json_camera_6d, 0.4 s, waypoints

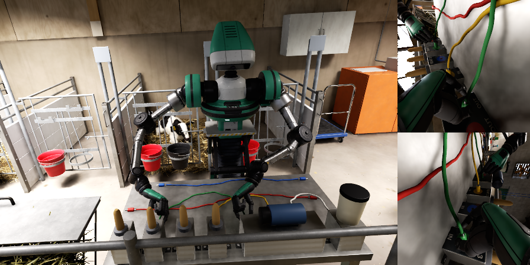R -165 367 966, 5 90 -43, 100 -6 0, 13, tips 15 27 124, 15 67 125, 6 43 72, -10 39 64, -22 40 58. L 191 348 966, 14 89 -44, 98 -19 -7, 13, tips 15 -28 124, 15 -66 125, 6 -44 71, -10 -41 65, -22 -39 58. Base. Camera 771, -5 -91 -41
{"right": {"position": [-0.165, 0.367, 0.966], "rotation": [0.022, 0.430, 0.902, 0.998, -0.058, 0.003], "gripper": 0.013, "thumb": [0.015, 0.027, 0.124], "index": [0.015, 0.067, 0.125], "middle": [0.006, 0.043, 0.072], "ring": [-0.010, 0.039, 0.064], "little": [-0.022, 0.040, 0.058]}, "left": {"position": [0.191, 0.348, 0.966], "rotation": [0.140, 0.422, 0.896, 0.980, -0.185, -0.066], "gripper": 0.013, "thumb": [0.015, -0.028, 0.124], "index": [0.015, -0.066, 0.125], "middle": [0.006, -0.044, 0.071], "ring": [-0.010, -0.041, 0.065], "little": [-0.022, -0.039, 0.058]}, "base": [0.000, 0.000, 0.000]}

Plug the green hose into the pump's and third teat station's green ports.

{"right": {"position": [-0.166, 0.367, 0.966], "rotation": [0.022, 0.430, 0.903, 0.998, -0.058, 0.003], "gripper": 0.010, "thumb": [0.015, 0.031, 0.124], "index": [0.015, 0.064, 0.125], "middle": [0.006, 0.043, 0.073], "ring": [-0.010, 0.040, 0.066], "little": [-0.021, 0.039, 0.060]}, "left": {"position": [0.191, 0.347, 0.965], "rotation": [0.140, 0.421, 0.896, 0.980, -0.186, -0.066], "gripper": 0.010, "thumb": [0.015, -0.031, 0.124], "index": [0.015, -0.064, 0.125], "middle": [0.006, -0.044, 0.074], "ring": [-0.010, -0.041, 0.065], "little": [-0.022, -0.039, 0.059]}, "base": [0.000, 0.000, 0.000]}
